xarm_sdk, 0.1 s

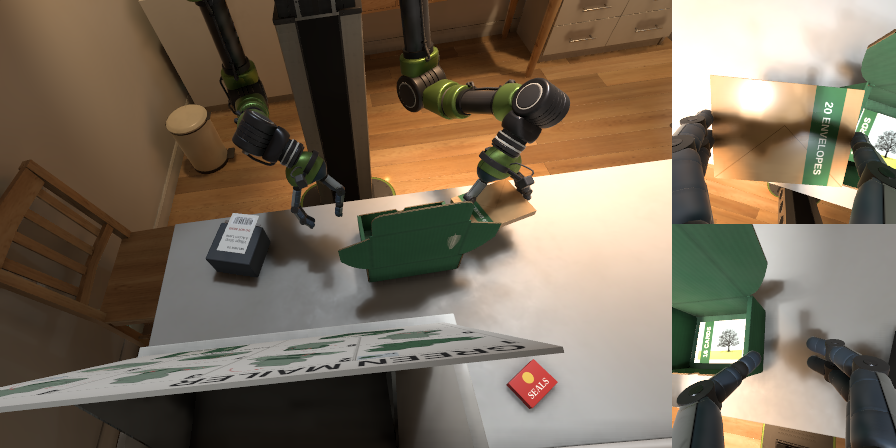R 490 -11 143, 51 22 -83, 18 -97 -15, 50, tips 0 -34 145, 12 33 146, -12 33 146. L 486 375 116, 21 7 -98, 31 -95 0, 126, tips 0 81 142, 12 -80 143, -12 -80 143. Base. Camera 956 87 806, -55 -9 -83, 3 99 -12
right.set_servo_cartesian([490.0, -10.6, 142.8, -170.1, -32.1, 5.1])
right.set_gripper_position(336)
right.move_thumb(0.0, -34.2, 145.1)
right.move_index(11.5, 32.6, 146.3)
right.move_middle(-11.5, 32.7, 146.3)
left.set_servo_cartesian([485.5, 375.1, 116.0, 179.9, -12.8, 18.0])
left.set_gripper_position(850)
left.move_thumb(0.0, 80.8, 141.9)
left.move_index(11.5, -79.7, 143.1)
left.move_middle(-11.5, -80.3, 143.1)
base.move(0.0, 0.0, 0.0)

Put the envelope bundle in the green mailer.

right.set_servo_cartesian([490.0, -10.8, 142.8, -170.0, -32.1, 5.1])
right.set_gripper_position(339)
right.move_thumb(0.0, -34.2, 144.8)
right.move_index(11.5, 33.4, 146.3)
right.move_middle(-11.5, 33.5, 146.3)
left.set_servo_cartesian([493.1, 303.0, 116.1, 179.7, -11.6, 11.0])
left.move_thumb(0.0, 68.2, 147.0)
left.move_index(11.5, -70.8, 146.7)
left.move_middle(-11.5, -67.6, 148.1)
